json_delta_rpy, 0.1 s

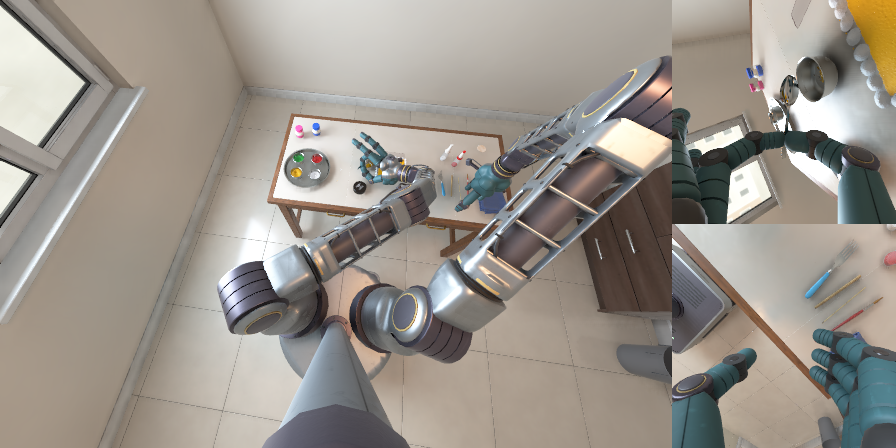R 600 -542 927, 0 0 -100, 77 -64 0, 96, tips 0 -63 232, 37 60 234, 0 61 235, -37 60 235. L 782 -29 842, 37 84 -40, -39 -26 -88, 0, tips 0 15 208, 37 -154 214, 0 -9 210, -37 -155 214. Camera 33 2 1870, 35 5 -93, 14 -99 0

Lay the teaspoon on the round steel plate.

{"right": {"position": {"x": -0.2, "y": -0.1, "z": 0.0}, "grip": 0.48}, "left": {"position": {"x": -2.9, "y": -0.3, "z": 1.3}, "rotation": {"roll": -3.9, "pitch": -0.2, "yaw": 1.1}}}
